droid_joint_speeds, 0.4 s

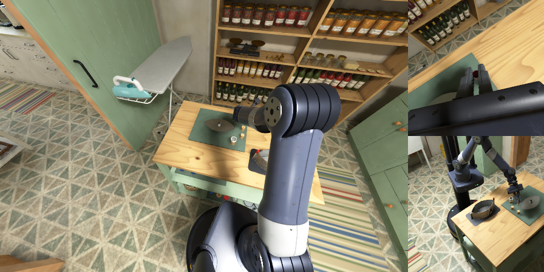R joints -33 45 86 102 -29 103, 621 242 950, 75 -7 -66, -9 -100 0, 11. Torso joints 508. Base. Camera 5 191 1524, 51 29 -81, 49 -87 0

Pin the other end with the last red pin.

[0.42, -0.55, 0.66, -0.38, 0.67, -0.29, 1.00, 0.000, 0.000, 0.000, 0.000]
